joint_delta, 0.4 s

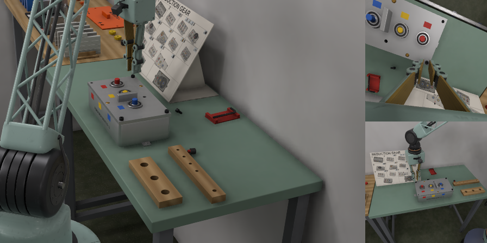R joints 36 34 92 0 54 40, 684 -475 131, 1 0 -100, 97 23 1, 18. Torso joints 26. Base. Camera -1006 162 869, 80 -39 -46, -41 -91 5

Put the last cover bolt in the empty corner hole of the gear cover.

R548494513502498754516 B500500500
